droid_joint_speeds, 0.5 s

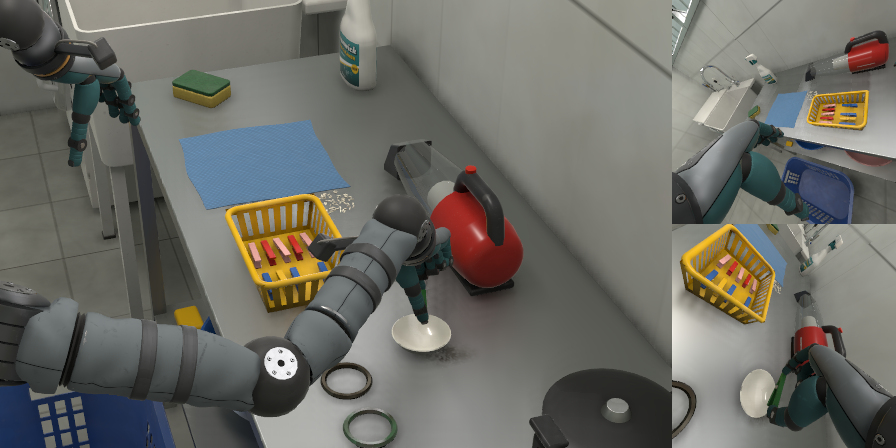R joints 54 55 -33 65 67 -64 -35, 566 -421 909, 11 -23 -97, 90 43 0, 34, tips 15 14 124, 15 80 125, 6 45 63, -10 43 56, -22 42 51. L joints 118 15 -85 96 -99 93 -100, 447 -28 1116, 0 0 -100, -100 0 0, 96, tips 15 12 123, 21 -106 124, 4 -106 125, -13 -107 122, -28 -104 102. Torso joints 698. Camera -525 -843 1820, 74 37 -56, 45 -89 0

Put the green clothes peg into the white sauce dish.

[-0.15, -0.03, 0.01, -0.05, 0.01, 0.17, -0.05, 0.81, 0.000, 0.000, 0.000, 0.000, 0.000, 0.000, 0.000, 0.000, 0.000, 0.000, 0.000, 0.000, 0.000, 0.000, 0.000, 0.00, 0.00, 0.00, 0.00, 0.00, 0.00, 0.00, 0.00, 0.000, 0.000, 0.000, 0.000, 0.000, 0.000, 0.000, 0.000, 0.000, 0.000, 0.000, 0.000, 0.000, 0.000, 0.000, 0.000]
